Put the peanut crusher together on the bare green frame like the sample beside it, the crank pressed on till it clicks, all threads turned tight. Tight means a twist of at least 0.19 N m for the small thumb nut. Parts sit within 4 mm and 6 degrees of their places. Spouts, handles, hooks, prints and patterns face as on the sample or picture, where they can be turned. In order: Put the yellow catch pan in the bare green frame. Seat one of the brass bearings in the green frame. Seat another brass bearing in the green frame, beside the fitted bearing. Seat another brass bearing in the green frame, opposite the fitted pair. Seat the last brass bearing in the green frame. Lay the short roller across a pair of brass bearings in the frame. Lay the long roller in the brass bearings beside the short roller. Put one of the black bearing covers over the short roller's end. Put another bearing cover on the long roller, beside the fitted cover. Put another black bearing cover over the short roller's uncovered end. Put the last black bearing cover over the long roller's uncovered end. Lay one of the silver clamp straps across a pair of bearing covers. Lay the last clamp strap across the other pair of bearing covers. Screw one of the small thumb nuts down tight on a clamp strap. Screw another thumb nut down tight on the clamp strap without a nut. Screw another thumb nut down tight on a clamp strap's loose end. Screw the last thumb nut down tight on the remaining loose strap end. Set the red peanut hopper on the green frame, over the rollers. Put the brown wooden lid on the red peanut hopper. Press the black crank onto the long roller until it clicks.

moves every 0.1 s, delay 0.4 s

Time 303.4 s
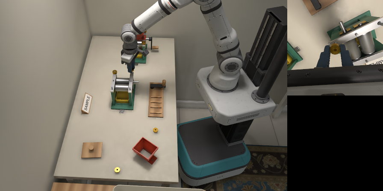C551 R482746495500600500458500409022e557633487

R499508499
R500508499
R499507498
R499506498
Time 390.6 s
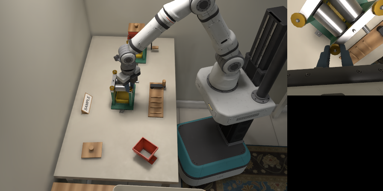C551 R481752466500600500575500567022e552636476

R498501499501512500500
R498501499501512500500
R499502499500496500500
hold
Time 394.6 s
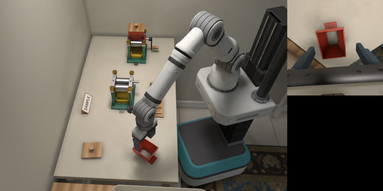C551 R500759393500600501563499578094e555647440

hold
R499502499
hold
hold
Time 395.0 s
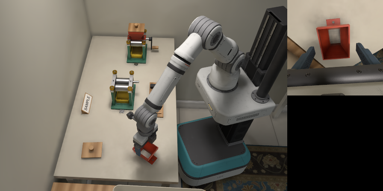C551 R500762392500600500562500579094e554648439

R498507499501499499500
R498513499
R498517498
R499518499
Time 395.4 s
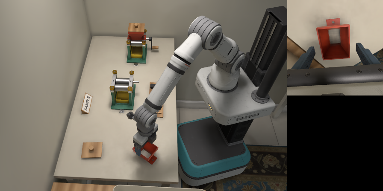C551 R500762392500600500562500579094e554648439

R499516499
R498513499
R499508499
hold
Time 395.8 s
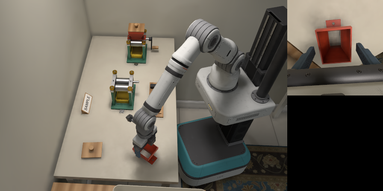C551 R500768392500600501561499579094e551651437

hold
R499502498500500500475
hold
hold
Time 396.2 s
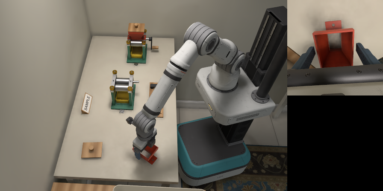C551 R500771392500600501561499579094e550653436

hold
hold
hold
R499502499500500500492
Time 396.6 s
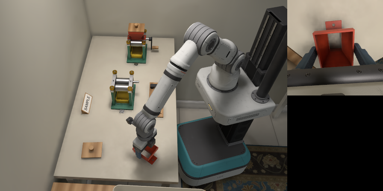C551 R500771392500600501561499579076e550653436

hold
hold
hold
hold
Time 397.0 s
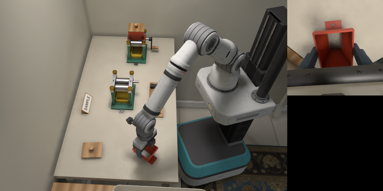C551 R500771392500600500561500579075e550653436

R499494499500499500500
R499485501500498500500
R496471509500495500500
R492461519500493500500
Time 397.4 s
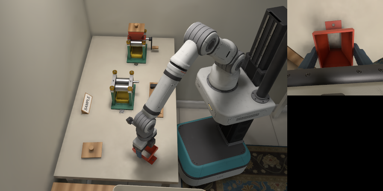C551 R499771392500600500561500579075e550653436

R488458532500491499500
R485460543501490499500
R482465550501490500500
R480471554500490500500
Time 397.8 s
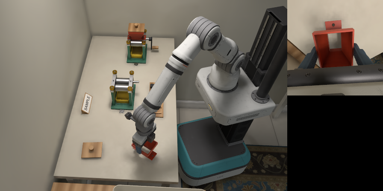C551 R497757398500600500554500584075e554646442

R480476557500489500500
R479479558501489500500
R479482559501490500500
R479485559500490500500
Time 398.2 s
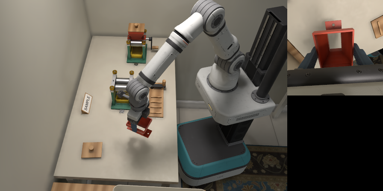C551 R491744418500600500543500590075e558637456

R478488560500489500500
R478490560501489500500
R478494560501490500500
R479498558501491500500
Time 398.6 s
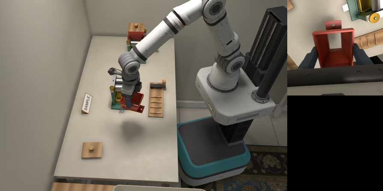C551 R481734447500600499526501597075e559633469

R483503548501492500500
R487508535501493500500
R491509520
R495509509500498500500
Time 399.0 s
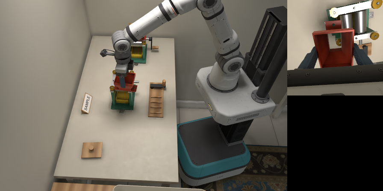C551 R473731473500600500511500599075e557633478

R499507502
R499505499
hold
hold
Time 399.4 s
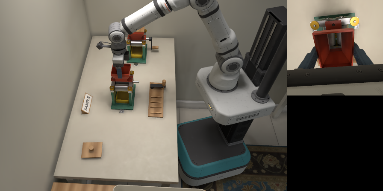C551 R470734481500600500506500600075e553635482

hold
hold
hold
R500504498
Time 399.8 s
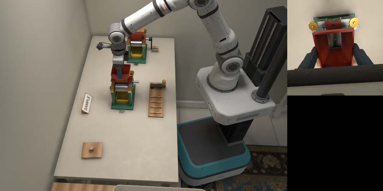C551 R470735481500600500506500600075e553635482

R500507499
R500508499
R499507499
R499507498
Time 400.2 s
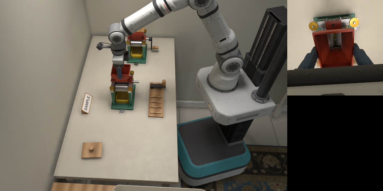C551 R470736481500600500506500600075e553635482

R499507498
R500506498
R500505499
R500504499
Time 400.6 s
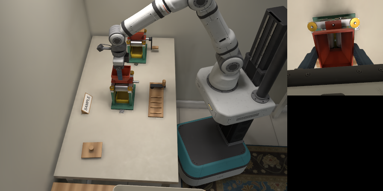C551 R470738481500600500506500600075e552636482

hold
hold
R499503499500500499513
hold
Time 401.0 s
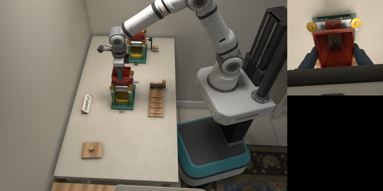C551 R470739481499600500506500600075e551636482

hold
hold
R500497498
R499491498
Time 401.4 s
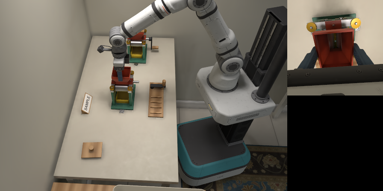C551 R470740481500600500505500600085e551636482

R498482496501500500460
R496473491501499500460
R491473478500499500460
R484481460500499500463
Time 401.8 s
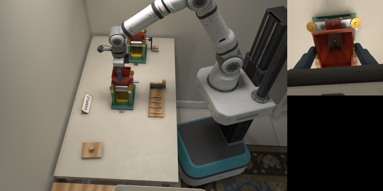C551 R470738481500600500506500600088e552636482

R478494447500499500500
R476505441500498500500
R476514441
R476519440500499500500
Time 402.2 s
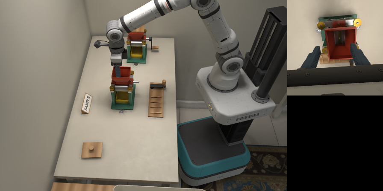C551 R467727472500600500504500600058e553636479

R476523441500499500500
R477526443500498500500
R477529444
R477532445499499500500
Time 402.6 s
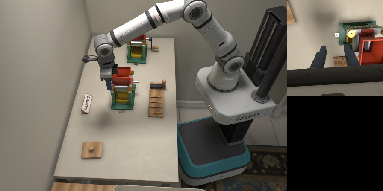C551 R457730447500600501502499600039e542645468

R478536447499498500500
R479539449
R480543453500499501500
R482547458500499501500
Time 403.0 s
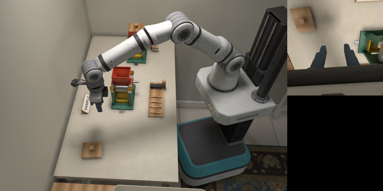C551 R447742423501600501500499600039e530661454

R486545467
R490539479499499500500
R494529489
R497518495500499501500
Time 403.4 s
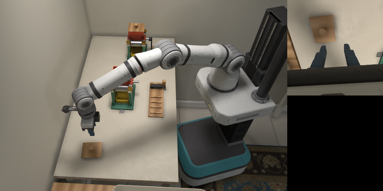C551 R439759404500600501498499600039e520686442

R498510497
R498506498
R498504499
hold
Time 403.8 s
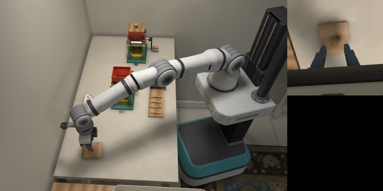C551 R437771398500600500497500600039e517699439

hold
hold
hold
R498507499
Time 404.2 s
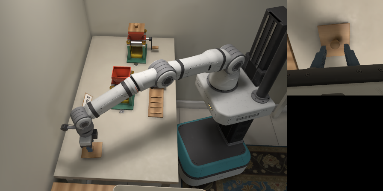C551 R437772398500600500497500600039e517700438

R498512499500500499500
R498516498
R498517498
R499516498
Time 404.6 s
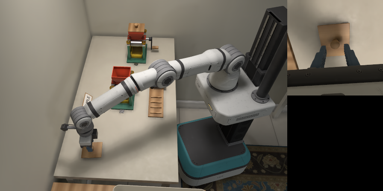C551 R437772398500600500497500600039e517700438

R498512499
R498508499
hold
hold
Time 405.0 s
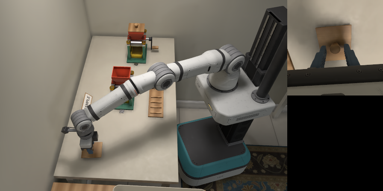C551 R436778398500600500497500600039e516704438

R499502498500500500475
hold
hold
hold
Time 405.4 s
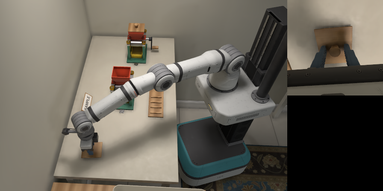C551 R436780398500600500497500600039e516705438

hold
hold
hold
R499502499500500500490
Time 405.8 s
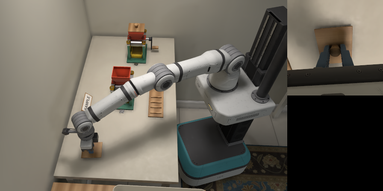C551 R436780398500600500497500600022e516705438

hold
hold
hold
hold
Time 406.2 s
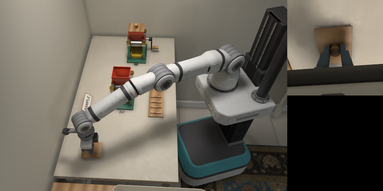C551 R436780398500600500497500600022e516704438

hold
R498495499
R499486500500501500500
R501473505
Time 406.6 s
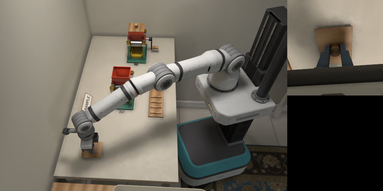C551 R436780398500600500497500600022e516704438

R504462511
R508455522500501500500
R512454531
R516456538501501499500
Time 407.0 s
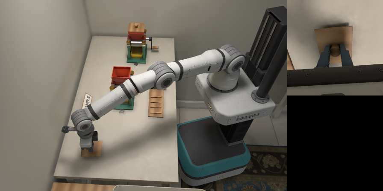C551 R437771400500600500498500600023e517699439

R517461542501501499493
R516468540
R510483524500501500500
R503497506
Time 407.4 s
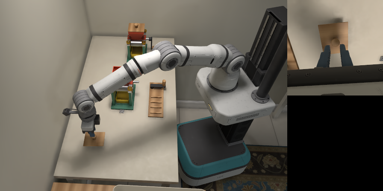C551 R442754412500600500499500600012e523674447

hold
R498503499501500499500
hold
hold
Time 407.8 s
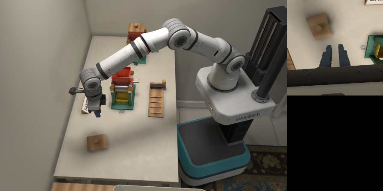C551 R447745423499600499500501600014e529662454

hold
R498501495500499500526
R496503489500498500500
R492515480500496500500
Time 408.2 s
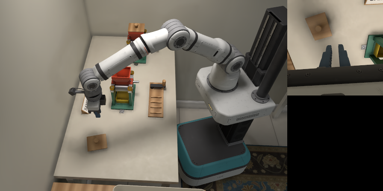C551 R447745423500600500500500600014e529662454

R490529473500494500500
R489543471500492500500
R490550473500491500500
R493545481500492500500
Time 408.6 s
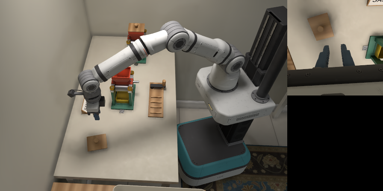C551 R445747419500600500497500600035e527666452

R496536489500494500500
R498523495500496501500
R498513498
R499507499500499500500
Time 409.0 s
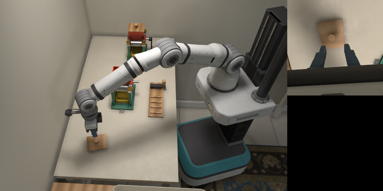C551 R441765409501600500485500599040e521681445

R499505499
hold
hold
hold
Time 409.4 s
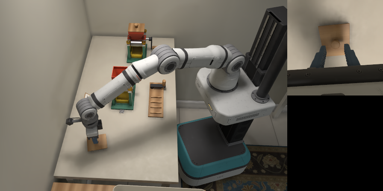C551 R441771408500600500481500598040e520685444

R500506499
R500511499
R500516499
R499518499
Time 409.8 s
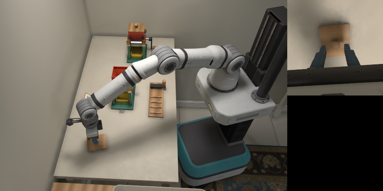C551 R441772408500600500481500598040e520685444

R499516499
R499512499
R499507499
hold
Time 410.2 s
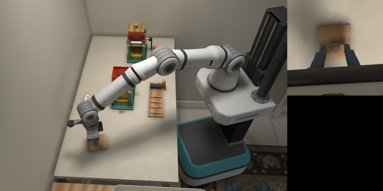C551 R441777408500600500481500598040e519687443

hold
R500502499500500500474
hold
R499502499
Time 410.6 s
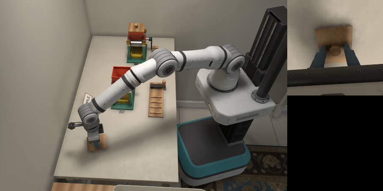C551 R441780408500600500481500598040e519689443

hold
hold
hold
hold
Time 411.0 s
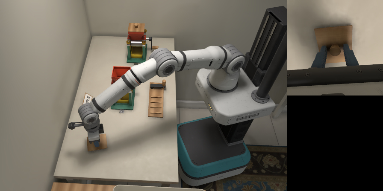C551 R441780408500600500481500598028e519688443

hold
R499495499500500500490
R500486500500501500500
R502471504500502500500
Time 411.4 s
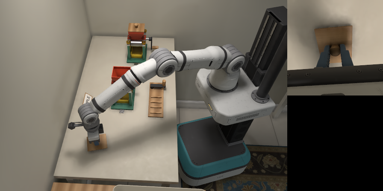C551 R441780408500600500481500598022e519688443

R504459511500503500500
R507451521500504500500
R511450529501504499500
R515453536501504499500
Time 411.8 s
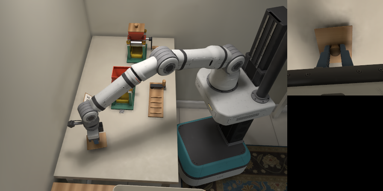C551 R442773409500600500483500598022e520684444

R516458542500504500500
R518462546500505500500
R519465548501505499500
R519469550501504499500
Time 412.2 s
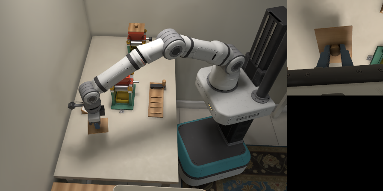C551 R447750423500600500489500599022e527665453

R520472552500504499500
R521476554500504499500
R521479554501505500500
R521484554501505500500
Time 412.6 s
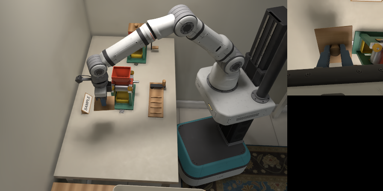C551 R455736442500600500495500600022e539648465

R521490552501504499500
R517499543501503499500
R511506530501502500500
R505509516501502500500
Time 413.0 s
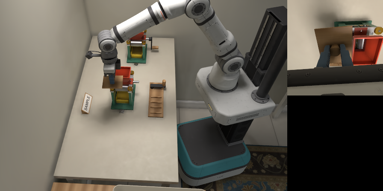C551 R466726469499600500502500600022e551637476

R502508506
R500507501
R499505499
hold
